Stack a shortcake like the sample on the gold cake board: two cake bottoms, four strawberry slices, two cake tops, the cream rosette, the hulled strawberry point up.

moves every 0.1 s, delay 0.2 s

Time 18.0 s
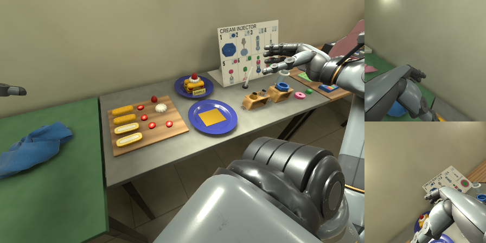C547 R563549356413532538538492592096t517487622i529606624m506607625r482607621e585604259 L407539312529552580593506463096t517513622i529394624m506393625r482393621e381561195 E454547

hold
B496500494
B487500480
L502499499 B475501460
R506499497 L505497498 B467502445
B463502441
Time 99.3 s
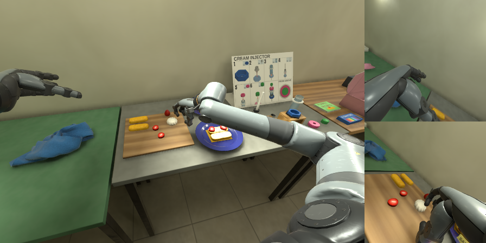C539 R498605381484599505441486580024t518519607i526574609m506544575r487540566e596573307 L421542338545552573583506445096t517513622i529394623m506393625r482393621e373562227 E477539

R474503500493484498500
R473504500492485498500
R473506500492485497500
R476507500492488498500
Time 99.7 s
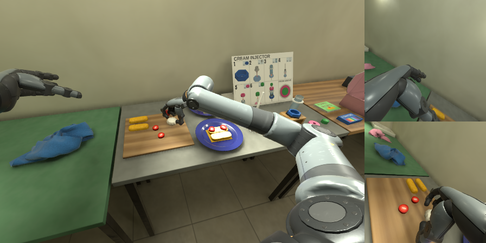C539 R487606381488599492423495563024t518519607i526574609m506544575r487540566e585574316 L421542338545552573583506445096t517513622i529394623m506393625r482393621e373562227 E477539

R481506500493491499500
R490504500
hold
hold
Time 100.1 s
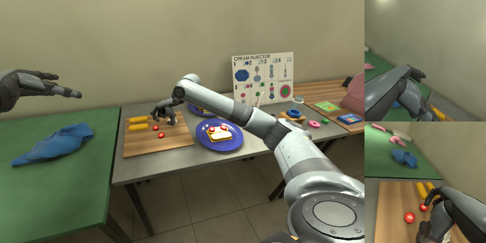C539 R477609380493598479413504549024t518519607i526574609m506544575r487540566e572575323 L421542338545552573583506445096t517513622i529394623m506393625r482393621e373562227 E477539

R501499500500500500500
hold
R499501499501501499500
R497506493505503498500
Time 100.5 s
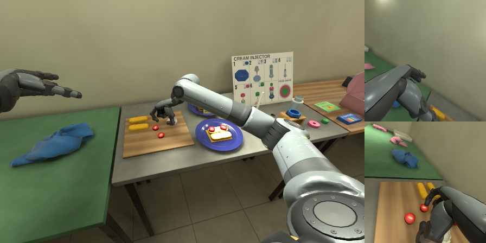C539 R477609380493598479413504549024t518519607i526574609m506544575r487540566e571575323 L421542338545552573583506445096t517513622i529394623m506393625r482393621e372562227 E477539

R496511486509504496500
R495516484513506495500
R495519487513506496500e509506494
R496522492509504497500e505507495
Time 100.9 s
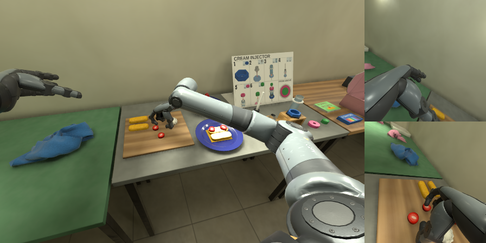C539 R476612377497599489416503553024t518519607i526574609m506544575r487540566e573576322 L421542338545552573583506445096t517513622i529394623m506393625r482393621e373562227 E477539

R498524496
R499519498
R501512500
R501505500
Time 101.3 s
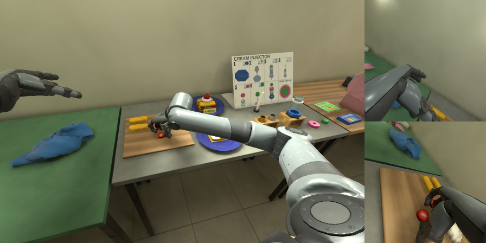C539 R474622374500600500418500558024t518519607i526574609m506544575r487540566e575579320 L421542338545552573583506445096t517513622i529394623m506393625r482393621e373562227 E477539

R500502500
hold
Rt500503500i500498500
Rt500505500i500495500
hold
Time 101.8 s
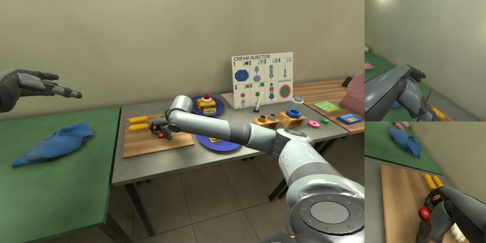C539 R475624374500600500419500558023t518519607i526574609m506544575r487540566e575581319 L421542338545552573583506445096t517513622i529394623m506393625r482393621e373562227 E477539

Ri500496501
Ri500496501
Rt500502501
Rt500502500
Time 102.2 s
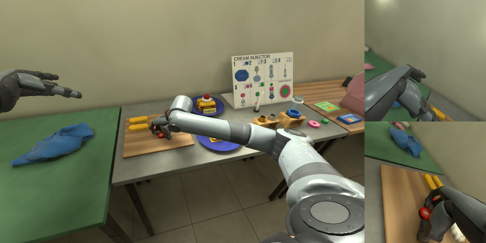C539 R475624374500600500419500558016t518523607i526569609m506544575r487540566e575581319 L421542338545552573583506445096t517513622i529394623m506393625r482393621e372562227 E477539

Rt500499500i500499500
Rt500502500i500497499m500500499r500500499
Rt500503499i500495498m500500497r500500497
hold
Rt500503499m500500497r500500497
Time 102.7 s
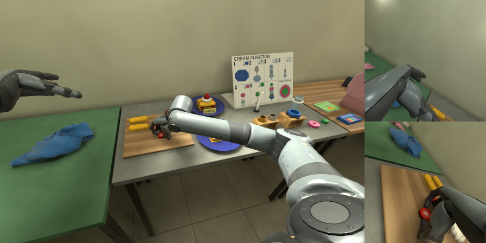C539 R474624374500600500419500558015t518524607i526566609m506544574r487540566e575581319 L421542338545552573583506445096t517513622i529394623m506393625r482393621e373562227 E477539

Rt500503500m500500497r500500497
Rm500500497r500500497
R500500500i500496500m500500497r500500497
R500500500t500501500i500497500m500500497r500501498
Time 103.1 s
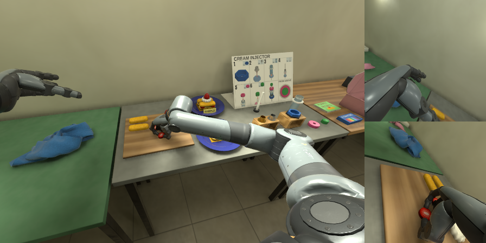C539 R475624374500600500418500558011t517526607i526565608m506544570r487541562e575581319 L421542338545552573583506445096t517513622i529394623m506393625r482393621e373562227 E477539

R500500500
R500498500t500499500i500499500m500500501r500501501
R500497500m500500504r500500503
R500494500m500500505r500499504
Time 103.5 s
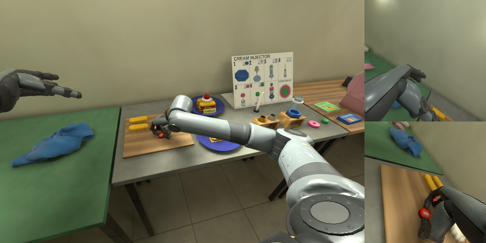C539 R475624374500600500418500558011t517527607i526564609m506544567r487541559e575580319 L421542338545552573583506445096t517513622i529394623m506393625r482393621e373562227 E477539

R500491500m500500504r500499504
R500486500m500500503
R500481500r500500502
R500480500
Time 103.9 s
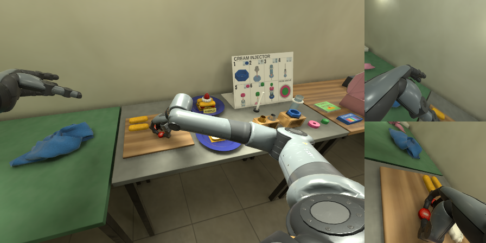C539 R475621374500600500418500558012t517525607i526565609m506544572r487541563e575580319 L421542338545552573583506445096t517513622i529394623m506393625r482393621e373562227 E477539

R500482500
R500489500
hold
hold
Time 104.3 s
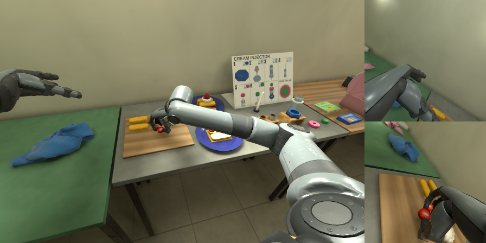C539 R475613374500600500418500558012t517525607i526565609m506544573r487541565e575576321 L421542338545552573583506445096t517513622i529394623m506393625r482393621e373562227 E477539

R509497499503503501500
R518494499506507502500
R525492499508511504500
R528492499509513505500
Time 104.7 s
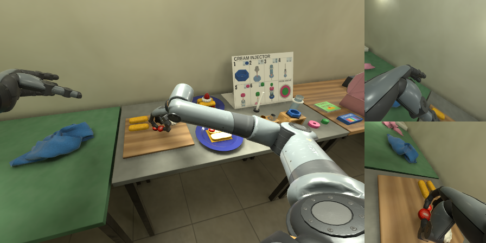C539 R476612374499600502420499559012t517525607i526565609m506544573r487541565e577576320 L421542338545552573583506445096t517513622i529394623m506393625r482393621e373562227 E477539

R529494499509514504500
R527495499508515504500
R526496499506515505500
R526497499505515505500e519499483
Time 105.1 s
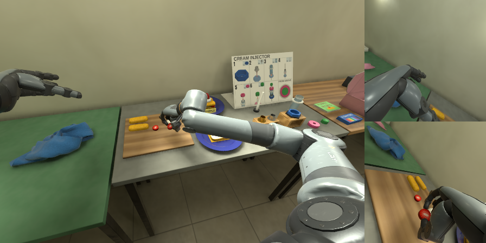C539 R488609374495599516433485572012t517525607i526565609m506544573r487541565e589576312 L421542338545552573583506445096t517513622i529394623m506393625r482393621e372562227 E477539

R526498499504516505500e517499484
R525498499504516506500
R525498500503516506500
R526499500501516505500
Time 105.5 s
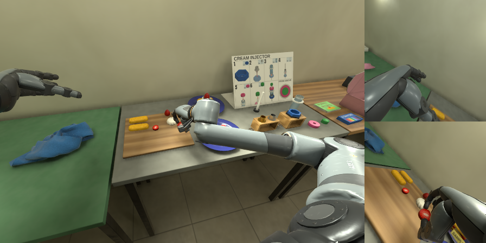C539 R499607374492596525453474584012t517525607i526565609m506544573r487541565e597576304 L421542338545552573583506445096t517513622i529394623m506393625r482393621e373562227 E477539

R525500499500516505500
R524501499499517505500
R525501500498517505500
R525501500498516504500
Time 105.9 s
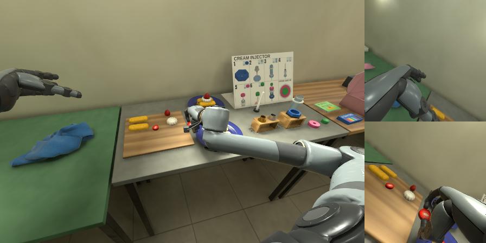C539 R510606374491595530478469592012t517525607i526565609m506544573r487541565e603577298 L421542338545552573583506445096t517513622i529394623m506393625r482393621e373562227 E477539

R525501500497516503500e506497493
R525501500496517504500
R525501499495516503500
R525503499494516502500
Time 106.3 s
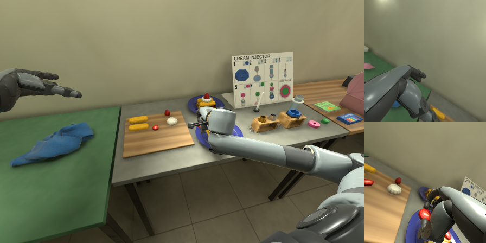C539 R522607374491595529504471596012t517525607i526565609m506544573r487541565e605577294 L421542338545552573583506445096t517513622i529394623m506393625r482393621e373562227 E477539

R525503500493516502500
R525503500492516501500
R526504500491515500500
R527504501491515500500e500496502
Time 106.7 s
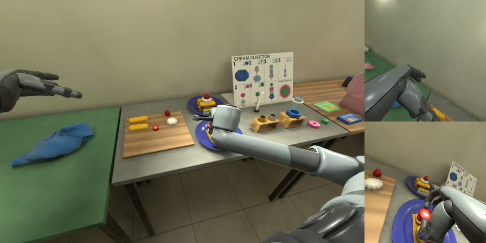C539 R533608373493597523529480594012t517525607i526565609m506544573r487541565e606578292 L421542338545552573583506445096t517513622i529394623m506393625r482393621e373562227 E477539

R528505500491515499500
R527506500491513498500
R522506500491510498500
R517505501493507498500
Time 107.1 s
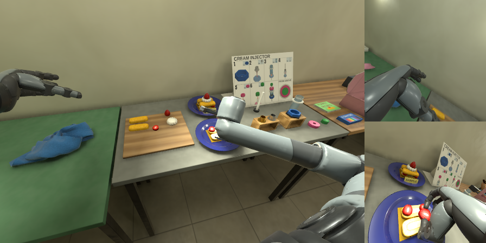C539 R545610373497599510550493586012t517525607i526565609m506544573r487541565e607577292 L421542338545552573583506445096t517513622i529394623m506393625r482393621e373562227 E477539

R509503501497504498500
R503501500
hold
hold
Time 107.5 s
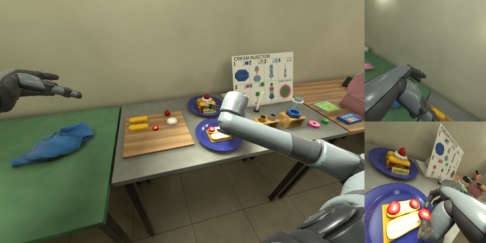C539 R552612373500600501559500581012t517525607i526565609m506544573r487541565e606577292 L421542338545552573583506445096t517513622i529394623m506393625r482393621e372562227 E477539

R500511499
R501521498
R501520499
R501512500500500500500m500500501
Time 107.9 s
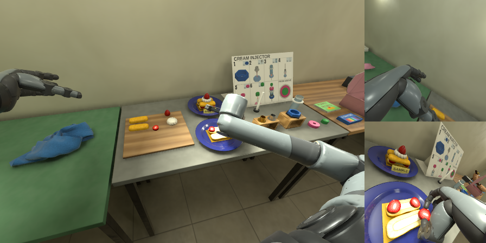C539 R553616372500600501559499580012t517525607i526565609m506544573r487541565e606578292 L421542338545552573583506445096t517513622i529394623m506393625r482393621e373562227 E477539

R500506500t500499500i500501500r500500501
Rt500497500i500504500
Rt500496500i500507500m500500501
hold
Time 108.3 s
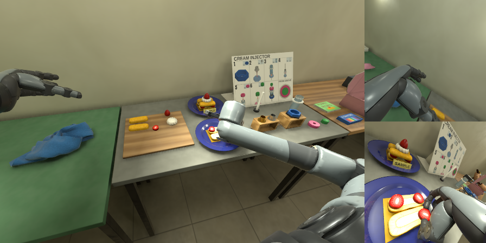C539 R553620372500600500559499580013t517525608i526565609m506544574r487541566e606580291 L421542338545552573583506445096t517513622i529394623m506393625r482393621e373562227 E477539

hold
hold
hold
R500489499
R498479500502498501500t500497500i500502500
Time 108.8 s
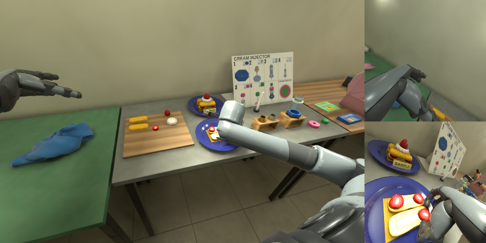C539 R553620372500600501559499580020t517521607i526572609m506544575r487541566e606580291 L421542338545552573583506445096t517513622i529394623m506393625r482393621e373562227 E477539

R490476502506494503500t500496500i500503500e503492499
R481477504510491504500i500503500e503494498
R474481505511489504500e501498500
R470487506511487504500
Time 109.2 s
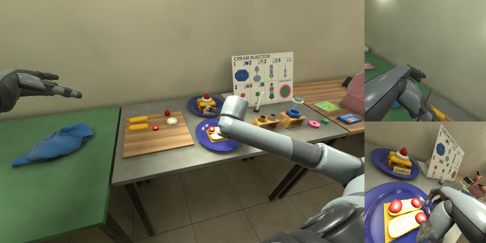C539 R551613373498600505556497583023t517519607i526573609m506544575r487541566e607577291 L421542338545552573583506445096t517513622i529394623m506393625r482393621e373562227 E477539

R469491507510486503500
R469493507510486502500
R469495507509485502500
R468495507507484501500
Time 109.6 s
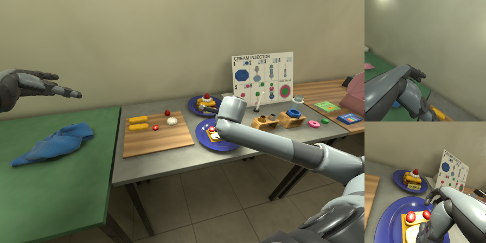C539 R538606376491598520540486590026t517517607i527575609m506544575r487541566e606578291 L421542338545552573583506445096t517513622i529394623m506393625r482393621e373562227 E477539

R468497508506484500500
R468497508505484500500
R468498508504483499500e492500511
R468499508503483498500
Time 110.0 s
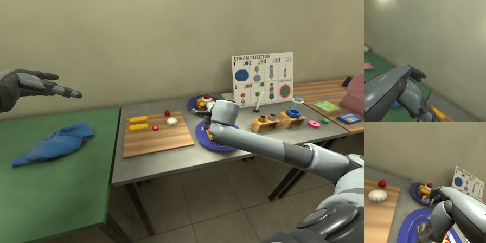C539 R524604380484595528518475595026t517517608i527575609m506544575r487541566e603580295 L421542338545552573583506445096t517513622i529394623m506393625r482393621e373562227 E477539

R468500508501483497500
R468500508499483497500
R468500509497483497500
R468501508496484497500
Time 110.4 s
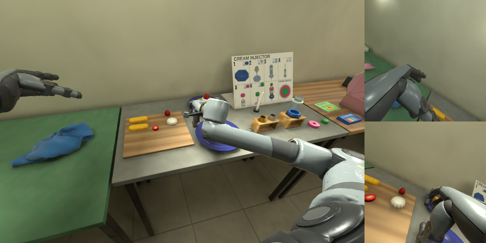C539 R509604383480594527493471596026t517517608i527575609m506544575r487541566e598580301 L421542338545552573583506445096t517513622i529394623m506393625r482393621e372562227 E477539

R468502508494485497500
R468503509493485497500
R468503509492485497500
R468504509491486497500
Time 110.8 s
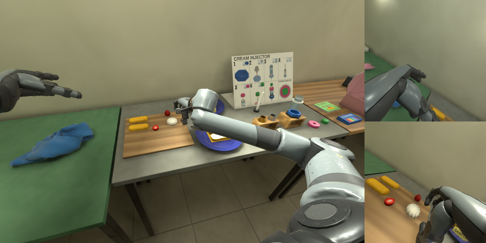C539 R495605387480597515468479592026t517517608i527575609m506544575r487541566e590580310 L421542338545552573583506445096t517513622i529394623m506393625r482393621e372562227 E477539

R467505509489487498500
R468506508489489498500
R472506506490491498500
R479505505492493499500
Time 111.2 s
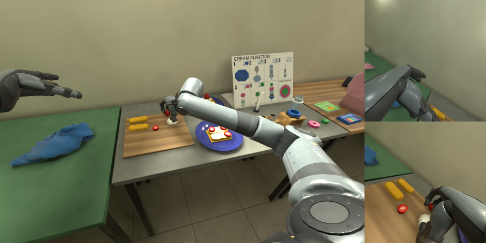C539 R479607390483598494446495584026t517517608i527575609m506544575r487541566e571577322 L421542338545552573583506445096t517513622i529394623m506393625r482393621e373562227 E477539

R489502503
hold
hold
hold
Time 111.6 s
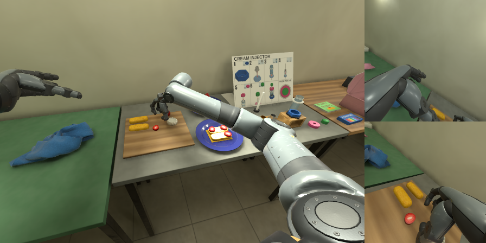C539 R471609392485597483439504579026t517517608i527575609m506544575r487541566e564576325 L421542338545552573583506445096t517513622i529394623m506393625r482393621e373562227 E477539

hold
hold
R494508494
R489516488
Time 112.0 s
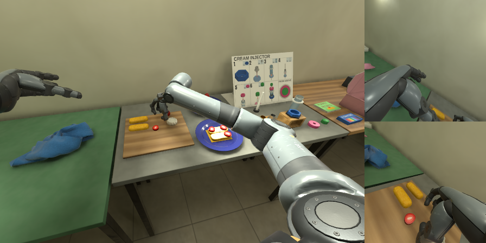C539 R471609392485598484439504579026t517517608i527575609m506544575r487541566e564576325 L421542338545552573583506445096t517513622i529394623m506393625r482393621e373562227 E477539

R488524487
R491528491
R495524495
R499517498
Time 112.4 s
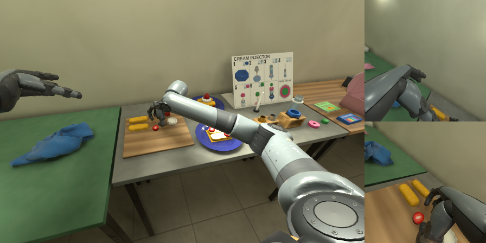C539 R467617388485598484439504579026t517517607i527575609m506544575r487541566e563580324 L421542338545552573583506445096t517513622i529394623m506393625r482393621e373562227 E477539

R500512499
R500509500
hold
hold
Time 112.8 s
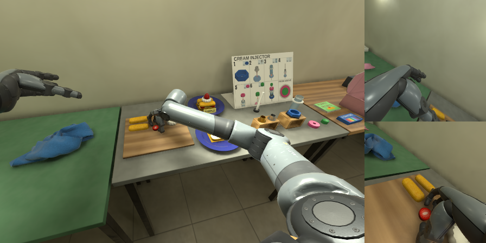C539 R466624387485598484439503579025t517517607i527575609m506544575r487541566e562583323 L421542338545552573583506445096t517513622i529394623m506393625r482393621e372562227 E477539

Rt501503500i500497500
Rt500505500i499495500
hold
Ri500496500
Rt500502500i500496500
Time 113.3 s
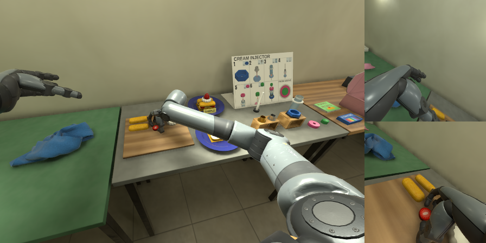C539 R466624387485598484439503579021t517520607i526571608m506544575r487541566e562584323 L421542338545552573583506445096t517513622i529394623m506393625r482393621e373562227 E477539

Rt500502501
Rt500503501
Rt500504501
Rt500502500
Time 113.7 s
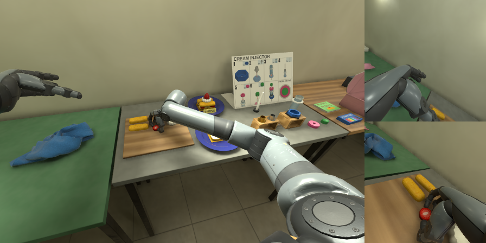C539 R466624387485598484439503579017t517522607i526567608m506544575r487541566e562584323 L421542338545552573583506445096t517513622i529394623m506393625r482393621e372562227 E477539

Ri500497499m500500499r500500499
Rt500503499i500496499m500500497r500500497
hold
Ri500496499m500500497r500500497
Rt500503500m500500497r500500497
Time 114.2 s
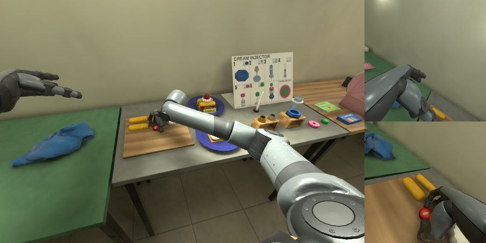C539 R466624387485598484439503579013t517525607i526565608m506544573r487541564e562584323 L421542338545552573583506445096t517513622i529394623m506393625r482393621e373562227 E477539

Rm500500497
Rm500500497r500500497
R501500501m500500497e501496502
R501499501i500497500r500501498
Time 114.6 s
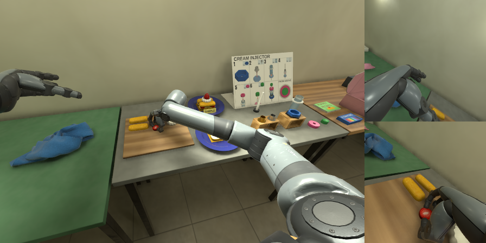C539 R466624387485598484439503579011t517526607i526565608m506544569r487541561e562584323 L421542338545552573583506445096t517513622i529394623m506393625r482393621e373562227 E477539

R500497500t500501500r500501500
R500495499m500500501r500500501
R500492500m500500502r500500502
R500486500m500500503r500500503
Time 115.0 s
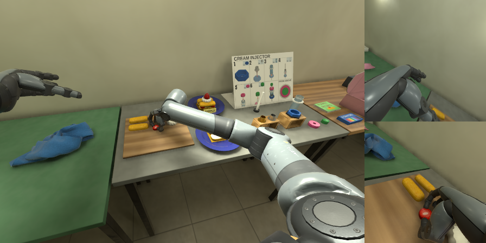C539 R466623387485598484439504579011t517527608i526564609m506544567r487541559e563582323 L421542338545552573583506445096t517513622i529394623m506393625r482393621e373562227 E477539

R500481500i500498500m500500503r500500503
R500479500m500500503r500499503
R500482500
R500489500m500500502
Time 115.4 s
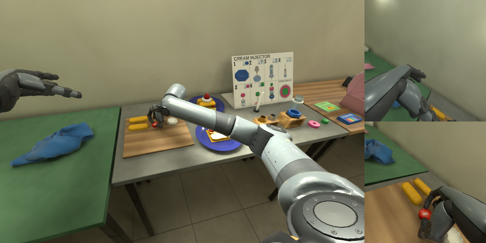C539 R466617387485598484439504579011t517527608i526564609m506544570r487541563e563580324 L421542338545552573583506445096t517513622i529394623m506393625r482393621e373562227 E477539

Rr500500501
hold
Rm500500501r500500501
R502499499r500500501
R511496497504499501500
